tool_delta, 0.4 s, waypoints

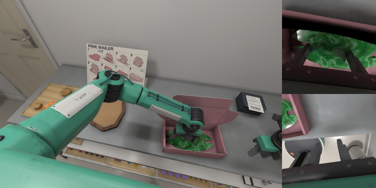R 469 572 172, 0 100 1, 99 0 -13, 40. L 223 699 292, 0 100 1, 99 0 -13, 89. Base. Head 12 49. Camera 1522, 0 76 65, 100 0 0

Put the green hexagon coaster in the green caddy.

R500500500500500500500 L500500500500500500510 B500500500
